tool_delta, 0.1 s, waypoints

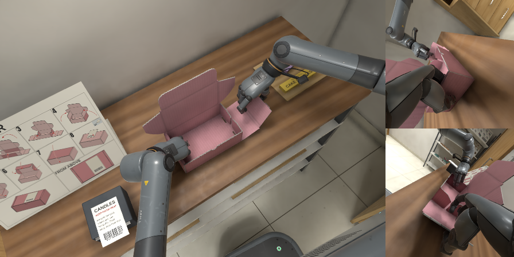R 133 801 512, -9 99 -4, -88 -10 -47, 28, tips 17 16 108, 27 77 109, 6 44 75, -13 40 67. L -113 822 356, -15 91 39, -88 5 -47, 4, tips 17 -36 122, 24 -56 123, 6 -56 123, -14 -43 57. Base. Camera 858, -7 88 48, 100 7 0

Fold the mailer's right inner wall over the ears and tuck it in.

R499514479500501500499t500500500i500500500m500499499r500500499 L503499506500501500496t504476490i499511495m500511495r500500500 B500500501
